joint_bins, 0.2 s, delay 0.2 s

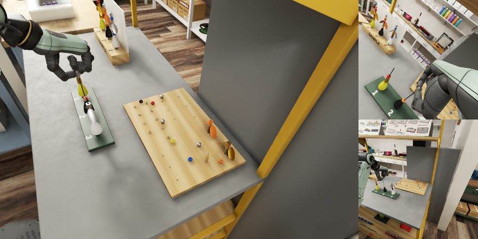R joints -3 4 132 -1 -94 0, 552 41 173, 9 0 -100, 100 4 9, 1, tips 23 41 128, 25 68 131, 8 54 75, -14 51 67. Torso joints 720. Base. Camera 408 -553 570, 48 51 -72, 77 -64 6

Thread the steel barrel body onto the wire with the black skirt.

128 121 120 128 143 128 0 128 128 128 128 128 128 128 128 128 128 128 128 128 128 128 128
